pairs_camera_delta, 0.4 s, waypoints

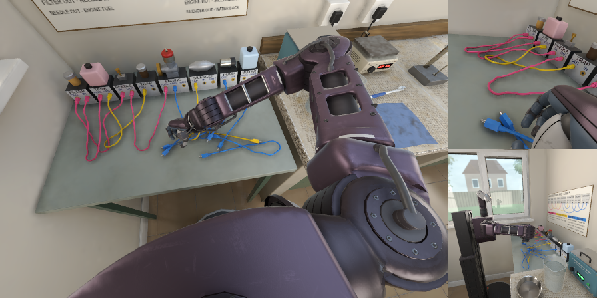R -161 -22 544, -27 69 67, -74 -59 31, 9, tips 14 24 90, 15 55 91, 5 36 62, -9 34 56, -18 33 50. Base. Head -19 62. Camera 521, 0 -47 -88

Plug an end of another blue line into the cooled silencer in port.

position x=-15 y=-1 z=+6 rotation rx=-17.7 ry=+11.6 rz=-17.3 grip=+1 thumb thumb_x=+0 thumb_y=+0 thumb_z=+0 index index_x=+0 index_y=+1 index_z=+0 middle middle_x=+0 middle_y=+0 middle_z=-1 ring ring_x=+0 ring_y=+0 ring_z=+0 little little_x=+1 little_y=+0 little_z=+1 | base forward=+0 left=+0 turn_left=+0.0 | head pan=+0.1 tilt=+0.0
